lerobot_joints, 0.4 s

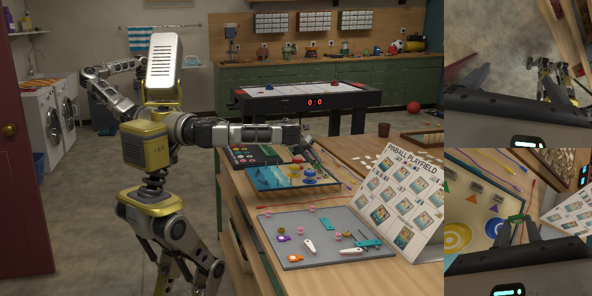R joints 87 53 -98 91 -132 89 43, 546 -406 142, 32 -57 -75, -11 -81 57, 31. L joints 21 124 -7 104 125 -97 8, 294 448 359, 0 0 -100, 0 -100 0, 110. Torso joints 365. Base. Camera -912 -1145 748, 71 63 -32, 65 -75 -3
{"right_j1.pos": 87.5, "right_j2.pos": 53.1, "right_j3.pos": -97.5, "right_j4.pos": 91.5, "right_j5.pos": -132.3, "right_j6.pos": 88.9, "right_j7.pos": 42.8, "right_grip.pos": 28, "left_j1.pos": 20.8, "left_j2.pos": 124.3, "left_j3.pos": -7.0, "left_j4.pos": 103.9, "left_j5.pos": 125.3, "left_j6.pos": -97.1, "left_j7.pos": 7.6, "left_grip.pos": 100, "t1.pos": 364.9, "forward.pos": 0.0, "left.pos": 0.0, "turn_left.pos": 0.0}

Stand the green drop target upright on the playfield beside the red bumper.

{"right_j1.pos": 87.4, "right_j2.pos": 42.4, "right_j3.pos": -94.4, "right_j4.pos": 78.2, "right_j5.pos": -133.1, "right_j6.pos": 84.3, "right_j7.pos": 55.4, "right_grip.pos": 19, "left_j1.pos": 20.9, "left_j2.pos": 124.3, "left_j3.pos": -7.1, "left_j4.pos": 104.0, "left_j5.pos": 125.3, "left_j6.pos": -97.1, "left_j7.pos": 7.6, "left_grip.pos": 100, "t1.pos": 365.1, "forward.pos": 0.0, "left.pos": 0.0, "turn_left.pos": 0.0}
